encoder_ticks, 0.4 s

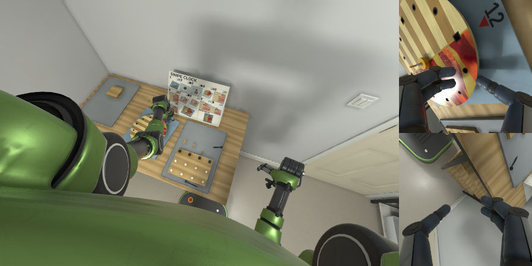R joints 11 -14 110 -14 -102 -69, 385 -252 978, 24 35 -91, 52 74 42, 56, tips 0 -37 145, 12 36 147, -12 36 147. L joints 24 24 50 13 -70 107, 519 454 896, -32 33 -89, 63 -63 -46, 32, tips 0 26 129, 12 -24 131, -12 -23 131. Torso joints 842. Base. Camera 93 22 1828, 43 16 -89, 34 -94 0
2177,1890,3301,1891,888,1267,56,0,-37,145,12,36,147,-12,36,147,2318,2325,2613,2191,1256,3266,32,0,26,129,12,-24,131,-12,-23,131,842,0,0,2048

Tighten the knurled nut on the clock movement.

2177,1889,3301,1890,888,1267,56,0,-37,145,12,36,147,-12,36,147,2323,2338,2593,2190,1266,3281,31,0,25,129,12,-24,131,-12,-23,131,842,0,0,2048
